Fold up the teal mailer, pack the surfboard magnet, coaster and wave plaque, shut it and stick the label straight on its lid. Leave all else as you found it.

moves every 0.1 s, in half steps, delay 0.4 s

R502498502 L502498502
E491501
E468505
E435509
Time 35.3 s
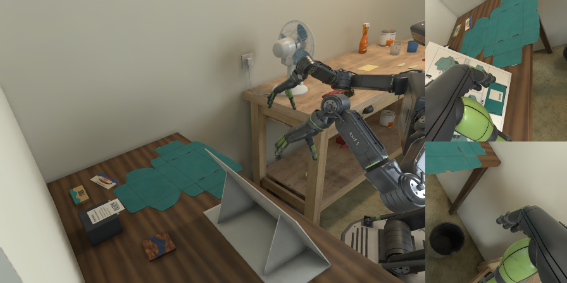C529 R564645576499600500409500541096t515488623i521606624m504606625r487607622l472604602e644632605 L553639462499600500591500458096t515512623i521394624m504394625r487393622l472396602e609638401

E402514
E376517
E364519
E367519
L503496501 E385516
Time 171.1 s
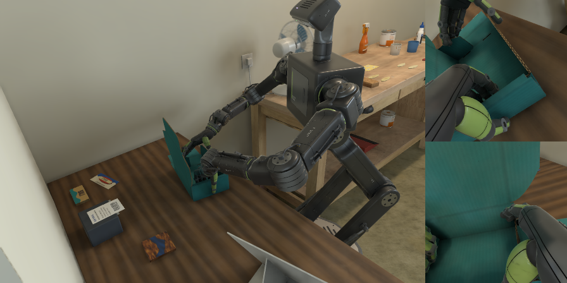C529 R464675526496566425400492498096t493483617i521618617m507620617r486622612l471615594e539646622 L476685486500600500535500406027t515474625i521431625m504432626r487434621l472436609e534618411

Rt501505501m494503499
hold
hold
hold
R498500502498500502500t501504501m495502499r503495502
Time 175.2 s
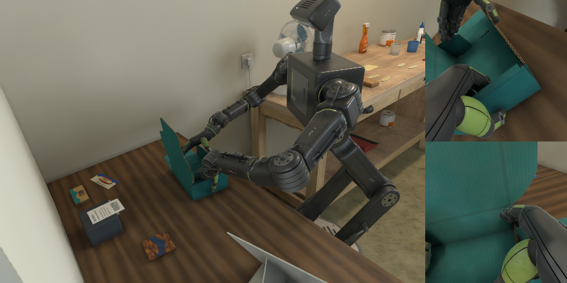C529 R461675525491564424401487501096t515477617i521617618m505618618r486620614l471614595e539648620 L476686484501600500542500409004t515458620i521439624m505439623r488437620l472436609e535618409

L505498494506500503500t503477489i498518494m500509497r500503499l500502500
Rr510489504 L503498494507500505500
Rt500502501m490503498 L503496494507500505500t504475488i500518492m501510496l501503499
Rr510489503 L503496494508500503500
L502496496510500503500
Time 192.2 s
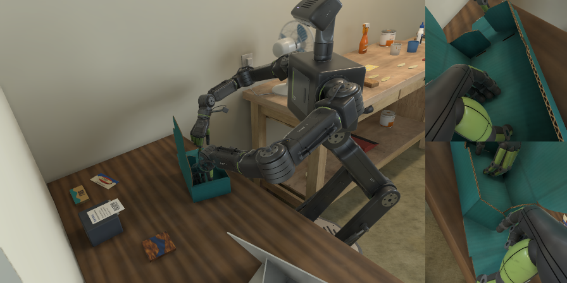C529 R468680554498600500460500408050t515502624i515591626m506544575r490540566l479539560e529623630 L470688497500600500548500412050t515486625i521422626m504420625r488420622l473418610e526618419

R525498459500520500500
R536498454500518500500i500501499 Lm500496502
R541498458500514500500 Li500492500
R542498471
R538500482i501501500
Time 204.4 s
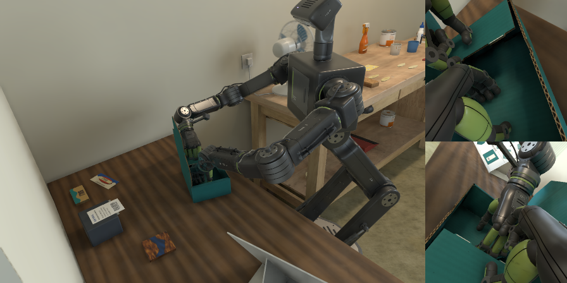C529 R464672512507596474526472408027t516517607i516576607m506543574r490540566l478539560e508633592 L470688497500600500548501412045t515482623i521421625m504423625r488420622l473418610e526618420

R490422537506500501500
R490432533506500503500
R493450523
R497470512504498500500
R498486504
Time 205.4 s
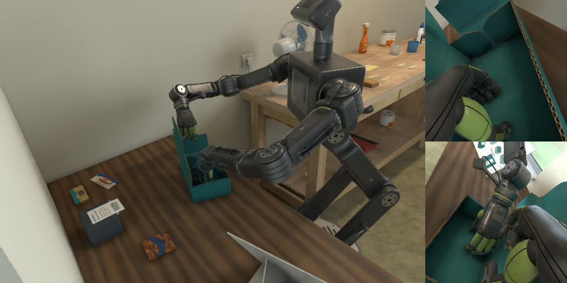C529 R462652521506598480528479406026t516518607i516576607m506543574r490540566l478539560e506623598 L470688497500600501548501412045t515482623i521421625m504423625r488420622l473418610e526618420

Rt502480516i502524516m498530544r497515543l501501528
Rt497476511i504521509m498554542r497544553l497527546
Rt498481504i505511502m499550525r498559538l492557538
Rt499489500i503505499m500535507r500552513l493558515
Rt500495499m500516500l496540495
Rr500513498l500514495
Rl500506497
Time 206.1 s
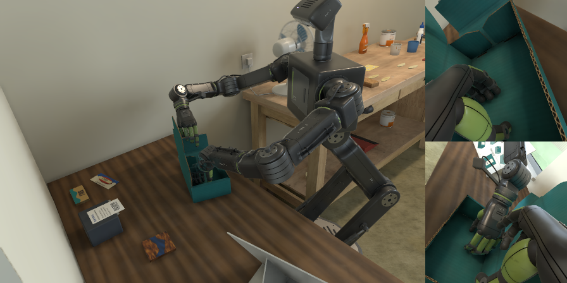C529 R462652521506598480528479406071t517499623i518600625m504570619r488553609l479541590e506623598 L470688497500600501548501412045t515482623i521421625m504423625r488420622l473418610e526618420

Rl500503498
hold
hold
hold
hold
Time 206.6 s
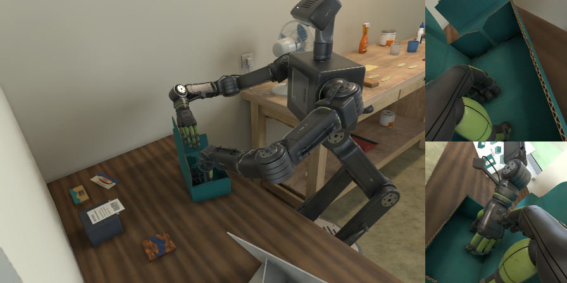C529 R462652521506598480528479406096t515488623i521605624m504606625r488607622l472601604e506623598 L470688497500600501548501412045t515482623i521421625m504423625r488420622l473418610e526618420

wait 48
R491504545498502500500t500515501i500486501m500490500r500490500l500492504e509496529
R483506591496502500500t500517501i500484501m500487500r500488500l500490505e520494553
R481506613494502497500t500515501i500486501m500488500r500488500l500490505
R483506611494500497500t500513500i500488500m500488500r500488500l500489503
R483512609494502497500t500507500i500494500m500488500r500488500l500489501
R482520603494502497500t500506500i500496500m500489500r500488500l500494500
R484536585488500497500t500504500i500496500m500495500r500495500l500497500
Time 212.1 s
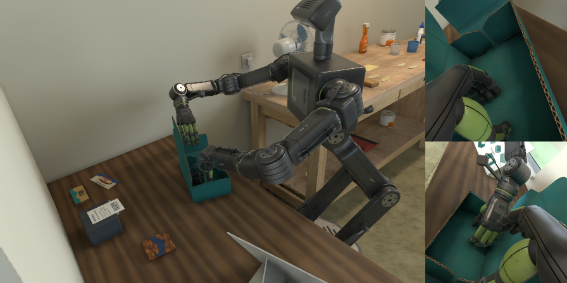C529 R459653534506597478527477406076t515502624i521591625m504595625r488597622l472594607e509622606 L470688497500600501548501412045t515482623i521421625m504423625r488420622l473418610e526619420

R487550561484500496500i500498500m500501500r500496500
R490548535486500496500t501516498i500491499m500497499
R494534519490500497500t500505500i500497500m500498500
R497516506t501516498i500491499m500493499
R498504500t499492501i500503501m500500501
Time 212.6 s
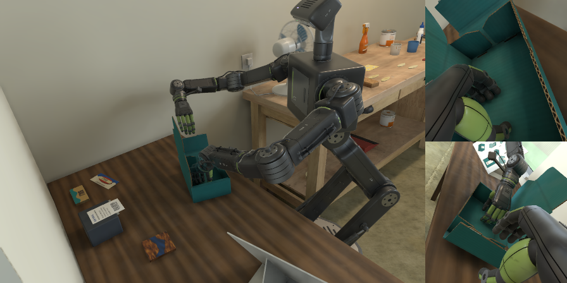C529 R455658559508595471525470408055t515512624i521583625m504581625r488582622l472583609e513623612 L470688497500600500548501412045t515482623i521421625m504423625r488420622l473418610e526619420

hold
Rt499489501
Rm500501500
R500502496
R504524484498498500500
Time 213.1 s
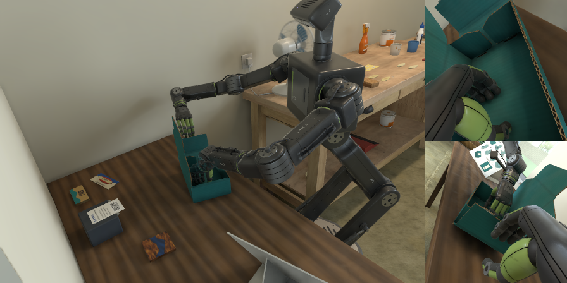C529 R454666564510592463524462411036t516525623i521574625m504577625r488580622l472582610e512625609 L470688497500600501548501412045t515482623i521421625m504423625r488420622l473418610e526619420

R508542469496498500500
R515530443496500498500e507520495
R519506426496500498500
R521490420492500497500
R521488420488500497500
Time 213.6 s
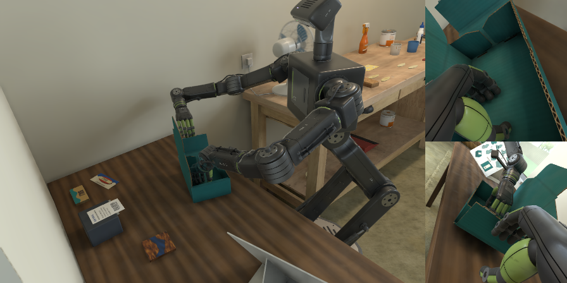C529 R454668563510592463525462411051t515514624i521579626m504580625r488580622l472582610e512626609 L470688497500600500548501412045t515482623i521421625m504423625r488420622l473418610e526619420

R521492424490500499500
R521498426i500501499
R518506436502500500500i501502499
R514512447510500501500
R508516463518500504500
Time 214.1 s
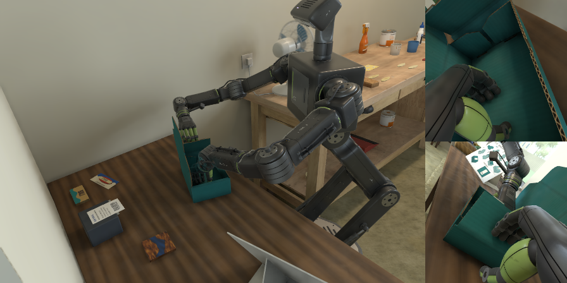C529 R459670545512590457524455414050t515514624i521579626m504580625r488580622l472582610e514632607 L470688497500600500548501412045t515482623i521421625m504423625r488420622l473418610e526619420

R504516480523500507500
R501516490525500507500e490482501
R501518492525500507500i500499501m500502501
R501522492523500507500
R501526494523500507500
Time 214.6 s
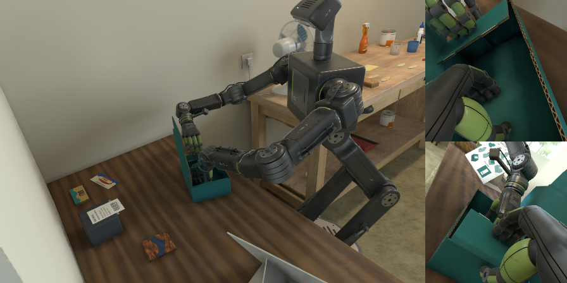C529 R464672530511592462525460412051t515514624i521580625m504579625r488580622l472582610e514635603 L470688497500600500548501412045t515482623i521421625m504423625r488420622l473418610e526619420

R500526496523500507500
R500524496522500505500
R500516496514500504500
Ri499500499m500499500
hold
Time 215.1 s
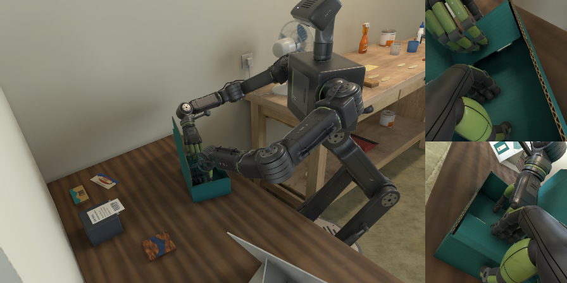C529 R464678528504599485527485405051t515514624i521580626m504581626r488580622l472582610e511631602 L470688497500600500548501412045t515482623i521421625m504423625r488420622l473418610e526619420

hold
Rm500499499
hold
hold
R498504500502500500500t500505500i500496500r500495500l500496500
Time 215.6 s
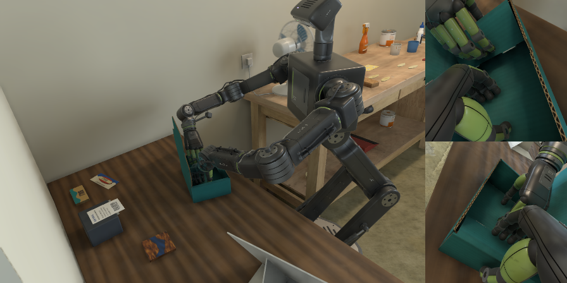C529 R464680528502600493527493404051t515514624i521579625m504581626r488580622l472582610e510631601 L470688497500600500548501412045t515482623i521421625m504423625r488420622l473418610e526619420

R498506502504500500500
R498510502504500500500t500505500i500501501m500500501r500495500
R500512504504500500500t500506499i500497500m500498500r500498500l500498500
R499514506506500501500i500496500
R497514506506500501500t500505499i500494499m500497499l500497500
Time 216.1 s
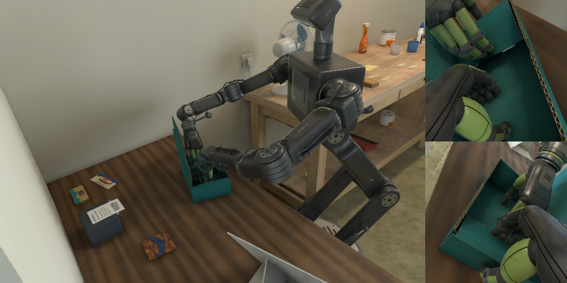C529 R464681528501600494527494404049t515515624i521579625m504580625r488578622l472580610e510631600 L470688497500600500548501412045t515482623i521421625m504423625r488420622l473418610e526619420

R497512506506500501500i500494500r500498500l500497500
R497512506t500504500i500496500m500498500r500499500l500497500
R497510506t500504500m500498500r500499500
R497510508502500500500t500504500i500497500m500497501r500499500l500498500
R497508508t500503500i500496500l501497500
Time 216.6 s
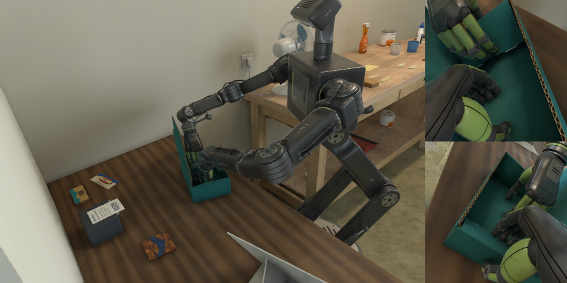C529 R464683529501600498527498404042t515521624i521576625m504578625r488575622l472577610e510631600 L470688497500600501548501412045t515482623i521421625m504423625r488420622l473418610e526619420

Rt500503500m500497500
Rt500503500i500495500m500497500r500499500l500497500
Rt500503499i500495499m500497499l500497500
Rt500504499i500494499m500497499r500499500l500497500
Rt500505499i500494499m500497500r500499500
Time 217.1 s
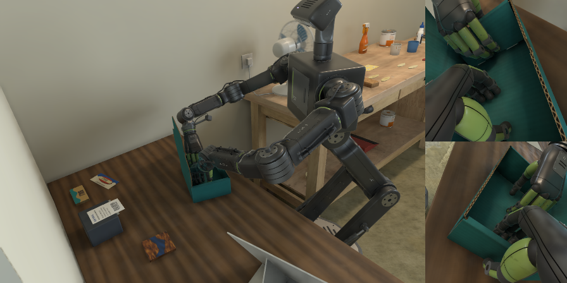C529 R463686531500600500527500404032t515527624i520573625m504574625r488573622l472572610e510632600 L470688497500600501548501412045t515482623i521421625m504423625r488420622l473418610e526619420

R498500502t501505499m500497500r500498500
R497502506t501506499i500494499m500497500l500499500
R497504508t501508498i500492498m500496499r500498500l500498500
R497504510i500491498r500498500
R497504512498500500500t500508498i500490498m500495499
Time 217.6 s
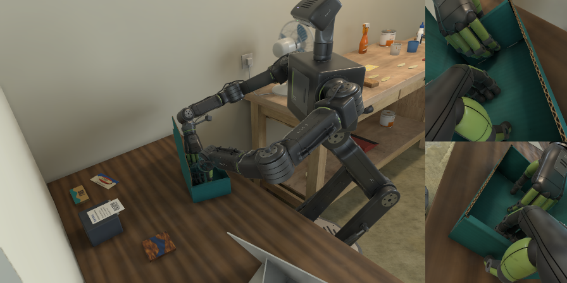C529 R463686531500600500527500404025t515530623i520569625m504571625r488572622l473568610e510632600 L470688497500600501548501412045t515482623i521421625m504423625r488420622l473418610e526619420

R497504512496500500500t500509498i500489498r500497499
R496504514494502497500t501509497i500488497m500494498
R494502515492502497500t501510497i500487497m500493498
R494500515492502497500t501510497i500486497m500492498l500498499
R494500515492500497500t501510496i499485496r500496499
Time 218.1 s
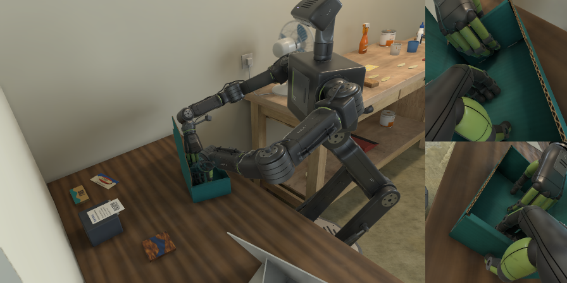C529 R463686532500600499528499404023t516533623i521570625m504571625r488570622l472567610e511632600 L470688497500600501548501412045t515481623i521421625m505422625r488420622l473418610e526619420

R496498516492500497500t501511496m501491497
R496498514492502499500t501512496i499483495m501490497
R497496512492502499500r500497499l501498500
R497496508492502497500t501511496i500484495m500492497r500496499l501497500
R497494506t501511496i500485495m500492497r500498500
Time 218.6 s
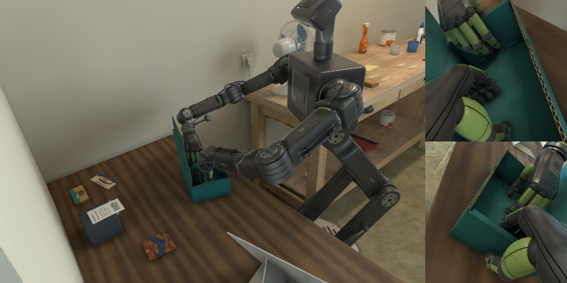C529 R463686533503600491528491404018t516536622i521569626m504570625r487570621l472567609e512633601 L470688497500600501548501412045t515481623i521420625m505422625r488420622l473418610e526619420

R498494504498500500500t502512496i500486496l500497500
Rt502512495i500487496m500494498r500499500l500497500
Rt502513495i500486496m500494499r500498500l500496499
Rt502515494i499485495m500493498
R498494504498500500500t502516493i499484495m500492498r500498500l500496499
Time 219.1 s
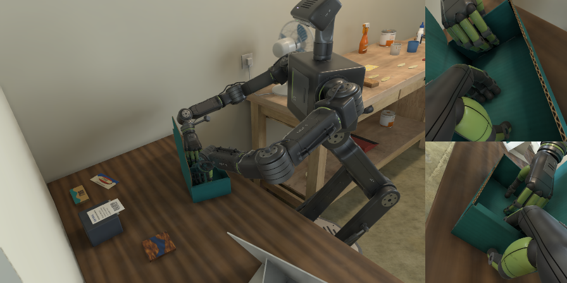C529 R462687534505599485527484405005t515542620i521562624m504563623r487565621l473565609e513635602 L470688497500600501548501412045t515482623i521421625m505423625r488420622l473418610e526619420

R497494506494500499500t503519492i499483494m500492497r500498500
R497494506494502499500t503520491i499482493m500491497r500497500
R497494508494502499500t503521490i499481492m500490496l501496499
R497494508492502499500t503523489i500480492m501489496r501496499
R495494507492502499500
hold
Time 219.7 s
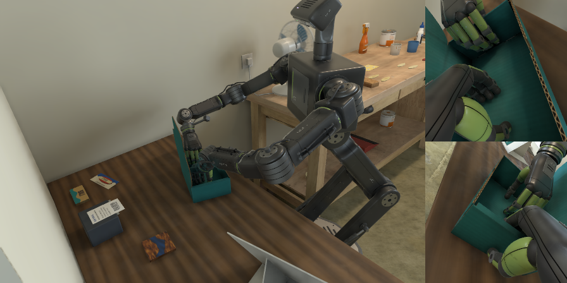C529 R462687534505598483527482406004t515542621i521561625m504561624r487563621l472563609e513635602 L470688497500600501548501412045t515482623i521421625m505422625r488420622l473418610e526619420

hold
hold
R501494506498502514500t502519492i497482493m500491496r500497499
R503496506497504530500t502516493i497484494
R505496507496504536500t501514494i498485494m500492496
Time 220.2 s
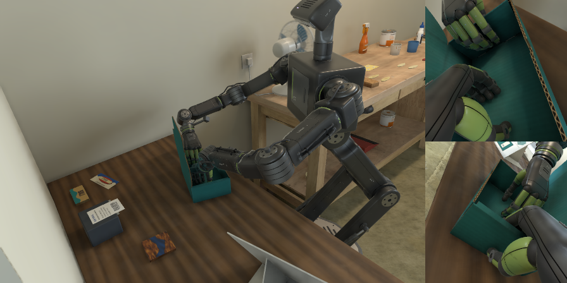C529 R462687534506597479527478406003t516542622i523560625m505561625r488562621l473564609e513636601 L470688497500600501548501412045t515482623i521421625m505422625r488420622l473418610e526619420

R506496505496504536500t501512495i499486495r500498499
R506498505496504538500t501511496m500493497l502496500
R506498505494502538500t501511496i499487496l502497500e537504545
R506500505494502538500t501511496i499488496
R506500503496504536500m500494497r500499500l501497499
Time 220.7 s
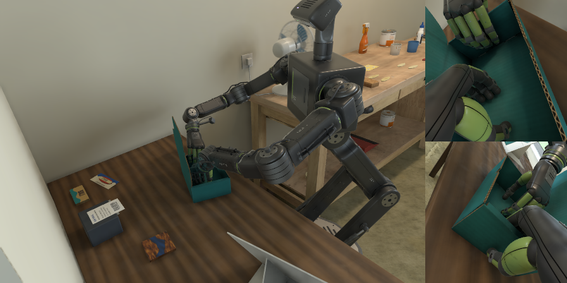C529 R462686534486596477530482406004t516542622i521560625m505561625r488562621l472564609e518637608 L470688497500600501548501412045t515482623i521421625m505422625r488420622l473418610e526619420

R506500503496504536500i499489496
R504502502496502534500
R502504502497502524500l500499500
R500508502t502511495
R500510502500500502500t502511496i499490496m500495498r500499500
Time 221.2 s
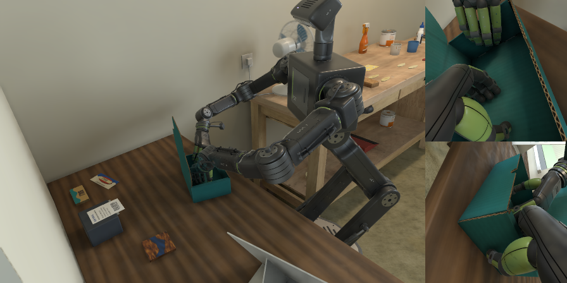C529 R463686534452584474533489406005t515540623i521559625m504560625r488562621l473562609e529640619 L470688497500600501548501412045t515482623i521421625m505422625r488420622l473418610e526619420

R500514502l500498500
R498518502
R498520502
hold
hold
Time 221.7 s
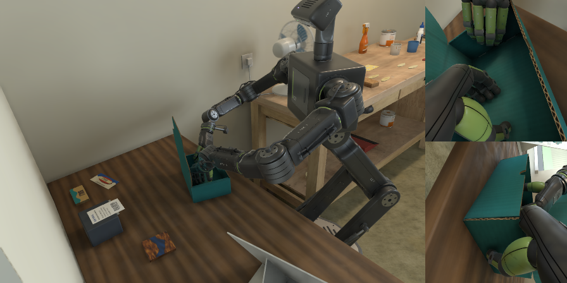C529 R463686534444578473533491406005t515540623i520559625m504560625r488561621l473562609e532641621 L470688497499600501548501412045t515481623i521421625m504422625r488420622l473418610e526619420

R496502500500500500500 L509538491494500495500
hold
hold
hold
R498500500500500500500
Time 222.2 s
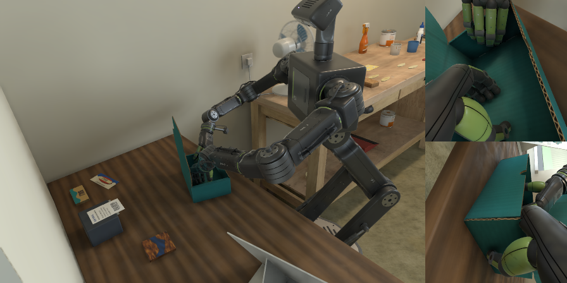C529 R463686534445579473533491406005t515540623i520559625m504560625r488561621l473561609e532641621 L470688497499600501548501412045t515481623i521421625m504422625r488420622l473418610e526619420

hold
hold
hold
hold
R498500500500500500500
hold
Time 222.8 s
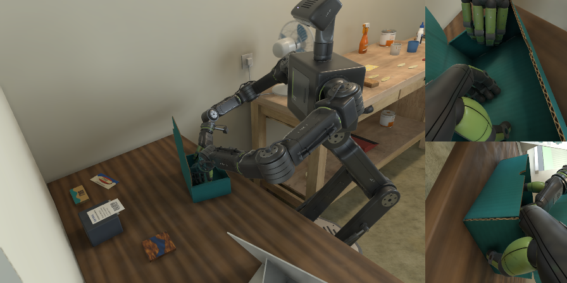C529 R463686534445579473533492406005t515540623i520559625m504560625r488561621l473561609e532641621 L470688497499600501548501412045t515482623i521421625m504422625r488420622l473418610e526619420

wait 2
R498504500t502508497i500494498m500497498r500499500l500499500
R498514502t500501500i500499500m500499500r500499500l500499500
R500520502500500502500t500498500i500502500m500502500r500502500l500502500
R500520502t500496500i500504500m500504500r500504500l500503500
Rt500490500i500508500m500508500r500509500l500509500
Rt500476501i500521500m500516500r500519500l499519500
Rt500467501i500530500m500529500r500526501l500528498
Rt500465501i500532500m500536500r500529502l498528496
Rt501474500i500522500m500527500r500522500l500521493
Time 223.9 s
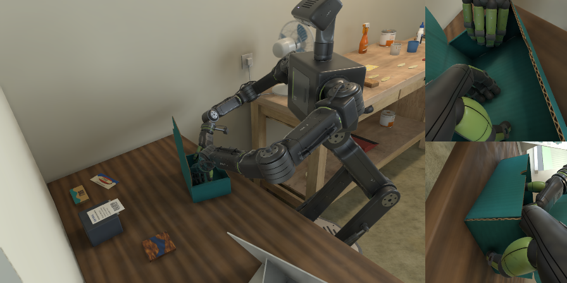C529 R463687534444578473533491406009t515537623i520561625m504562625r488563621l473563609e532641621 L470688497499600501548501412045t515481623i521420625m504422625r488420622l473418610e526619420

Rt500483498m500515500r500514499l500512495
Ri501505499r500509498l501507496
hold
hold
Ri500501500
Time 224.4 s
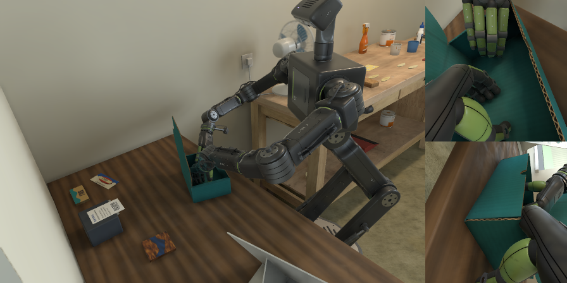C529 R463687534445579474532491406091t515495625i520600625m504601625r488598623l471598606e532641621 L470688497499600501548501412045t515481623i521420625m504422625r488420622l473418610e526619420

hold
hold
hold
hold
hold
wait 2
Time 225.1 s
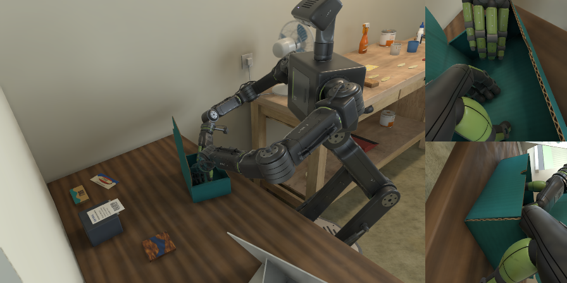C529 R463687534445579474532491406096t515488623i521604625m504606626r488607621l472605602e532641621 L470688497499600501548501412045t515481623i521420625m504422625r488420622l473418610e526619420

hold
R498498502
R498450502
R498404498498500502500
R502384500494506495500
R505402507492514485500
R508440517487524472500
R511472523482534462500
R513488524481536458500
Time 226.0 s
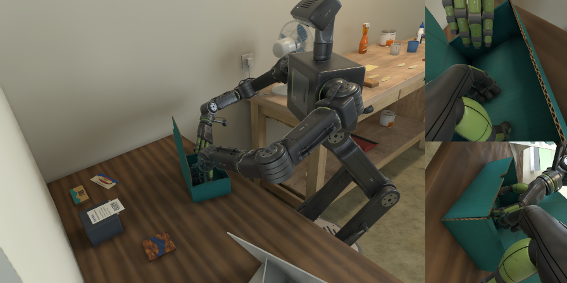C529 R463673534445579473532491406096t515488623i521604625m504606626r488607621l472605602e531637623 L470688497499600500548501412045t515482623i521421625m504423625r488420622l473418610e526619420

R511492525481536459500
R511494525483536460500
R509496525483536460500
R505496525481536459500
R499496522481536458500e514484518
